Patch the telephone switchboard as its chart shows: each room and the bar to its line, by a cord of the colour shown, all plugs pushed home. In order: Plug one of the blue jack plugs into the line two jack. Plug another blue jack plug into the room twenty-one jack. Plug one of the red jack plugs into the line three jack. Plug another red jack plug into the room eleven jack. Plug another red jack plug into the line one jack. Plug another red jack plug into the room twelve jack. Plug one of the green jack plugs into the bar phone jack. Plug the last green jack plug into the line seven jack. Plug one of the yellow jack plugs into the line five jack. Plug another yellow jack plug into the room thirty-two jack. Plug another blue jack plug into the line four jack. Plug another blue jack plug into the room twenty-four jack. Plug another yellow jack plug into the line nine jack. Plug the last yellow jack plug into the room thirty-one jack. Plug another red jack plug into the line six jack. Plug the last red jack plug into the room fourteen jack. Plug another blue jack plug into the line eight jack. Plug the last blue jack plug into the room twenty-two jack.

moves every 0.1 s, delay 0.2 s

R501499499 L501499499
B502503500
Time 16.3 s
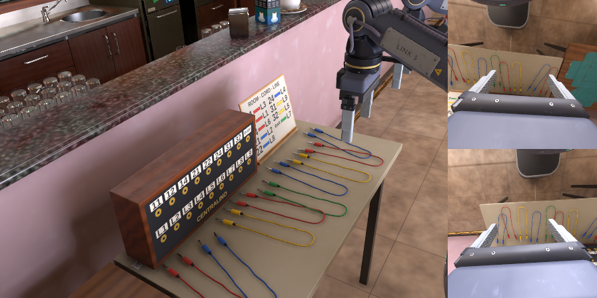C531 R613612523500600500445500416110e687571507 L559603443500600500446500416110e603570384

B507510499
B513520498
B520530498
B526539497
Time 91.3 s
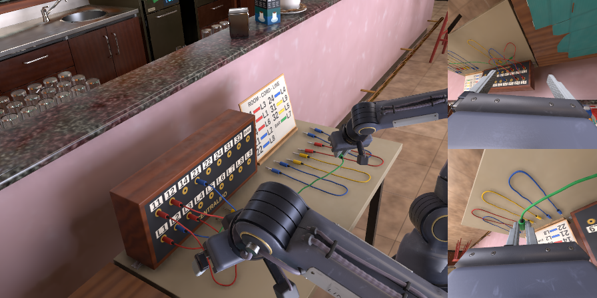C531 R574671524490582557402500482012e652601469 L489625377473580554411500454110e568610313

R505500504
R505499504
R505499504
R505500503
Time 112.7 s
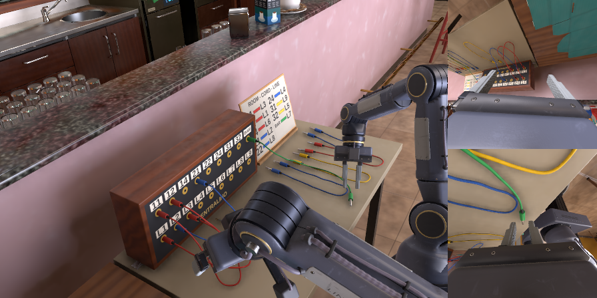C531 R581695510487582444598501479026e616600487 L489625377473580553411500454110e568610313

R500518495
R500515497500502500500
R500509498
hold
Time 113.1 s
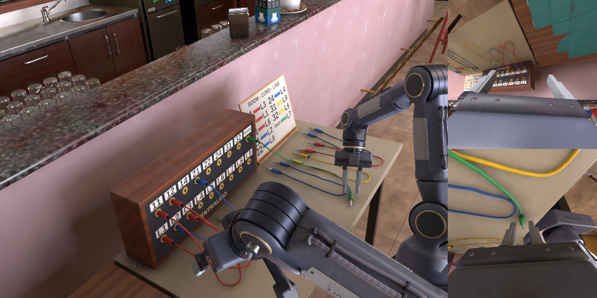C531 R581699509486582445597500476026e615600488 L489625377473580553411500454110e568610313

hold
R501500500500500500474
hold
hold
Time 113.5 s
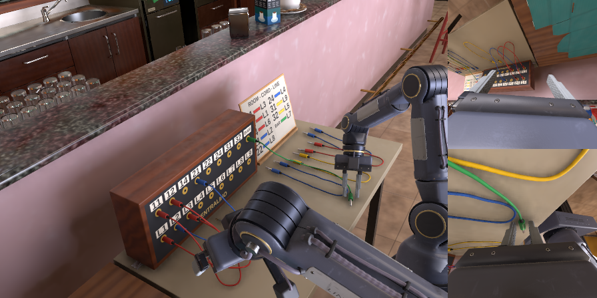C531 R581702508486582445597500475026e614601489 L489625377473580553411500454110e568610313

hold
hold
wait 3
R499489499500504500500
R498478499500509500500
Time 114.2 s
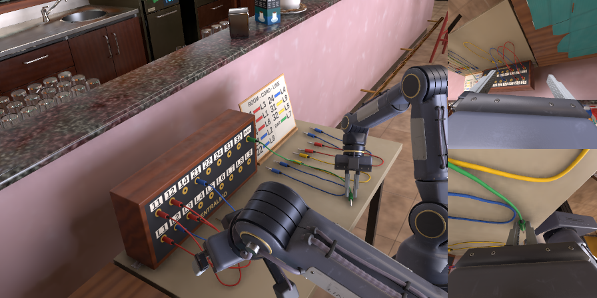C531 R581702508486582444597500475012e614601489 L489625377473580553411500454110e568610313

R498468499500514500500
R497462499500517500500
R497458499500518500500
R496459499500518500500
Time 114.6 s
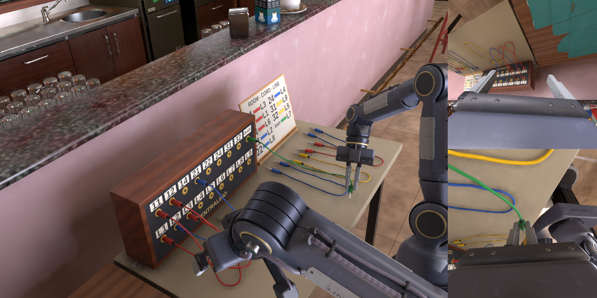C531 R580692508478582447592499461012e620599484 L489625377473580553411500454110e568610313

R494461499500518501500
R492465499500518501500
R488470500499519500500
R483476500499519500500
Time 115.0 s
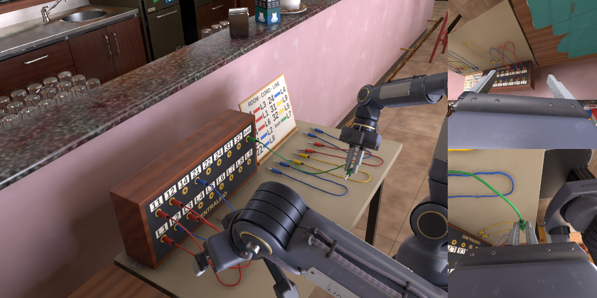C531 R578676508465582455578500438012e633596473 L489625377473580553411500454110e568610313

R478483500500518500500
R474488499500518500500
R470493500500519500500
R467497500500519501500
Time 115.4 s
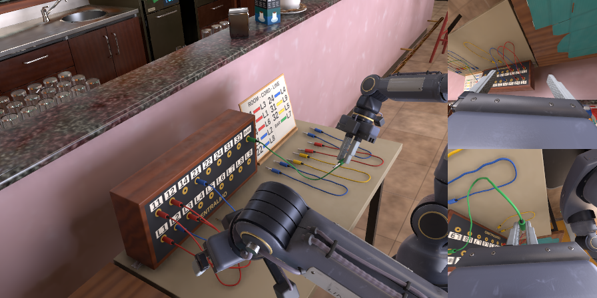C531 R570667508454582466559500419012e641596468 L489625377473580553411500454110e568610313

R465499500500519501500
R464501500500518500500
R464502501501518500500
R464502500501519500500
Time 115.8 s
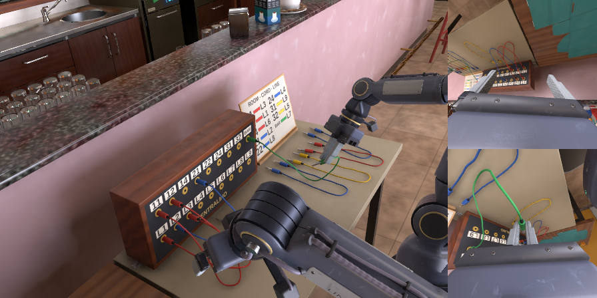C531 R556665507447582479535499406012e642597467 L489625377473580553411500454110e568610313

R465501500500519501500
R465501500500518501500
R465502500500519500500
R465502500501519500500
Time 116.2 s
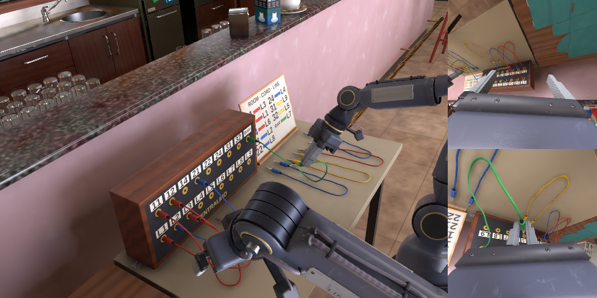C531 R541666507443582494509499400012e639596470 L489625377473580553411500454110e568610313

R465503501500519500500
R465505502500518500500
R465509503500518500500
R465514505500519501500
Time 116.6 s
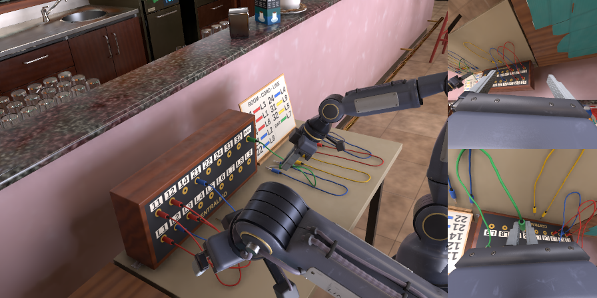C531 R526668506444582510482500402012e630596474 L489625377473580553411500454110e568610313

R464521508500519501500
R464526510500518501500e447503500
R467528511500516500500e447505496
R472525511501513500500e453507496
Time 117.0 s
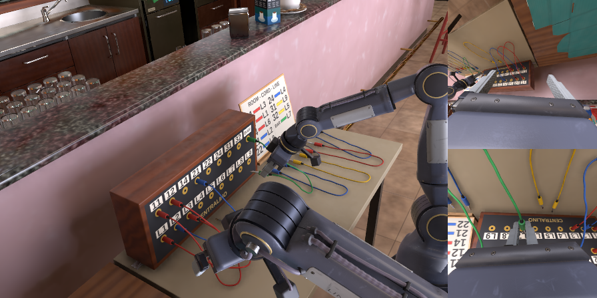C531 R511675508449582524458500409012e614596478 L489625377473580553411500454110e568610313

R479518512501509500500
R485511510500505501500
R492505506
hold
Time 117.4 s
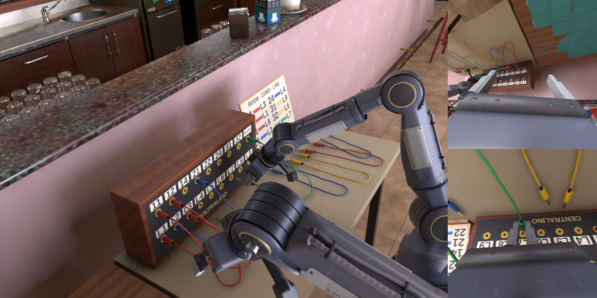C531 R499684513453582533444501417012e595599476 L489625377473580553411500454110e568610313

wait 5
R502499500
hold
hold
hold
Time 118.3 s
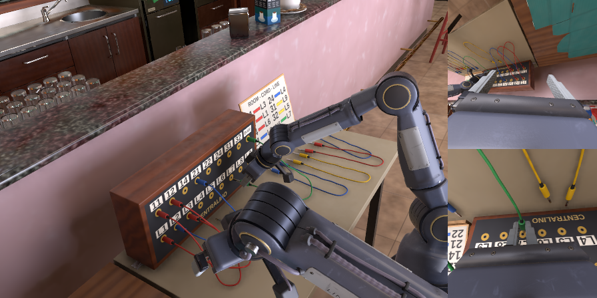C531 R498685513453582533443500418012e592600477 L489625377473580554411500454110e568610313

R501499501
R501498503
R500498504
R498498504
R496499504
R496499503
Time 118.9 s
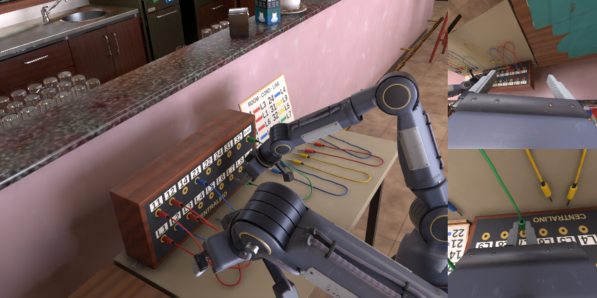C531 R498685515453582533443500418012e592600477 L489625377473580554411500454110e568610313

R496500503
R496499503
R496499504
R496499504
